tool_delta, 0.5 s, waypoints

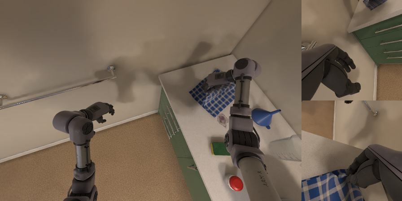R 335 643 353, 0 100 -1, -98 0 19, 0, tips 14 40 125, 21 53 125, 5 52 126, -11 47 122, -28 48 110. L -230 640 191, 0 100 0, -57 0 -82, 35, tips 15 -22 124, 23 -72 125, 5 -73 125, -13 -73 122, -33 -73 109. Base. Head 0 66. Camera 910, 0 91 41, 100 0 0

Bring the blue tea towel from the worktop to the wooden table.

R481551499500500491500t507541477i498480490m500486493r500500500 L500500500500500500501t500500500i500500500m500500500r500500500l500500500 B496498456
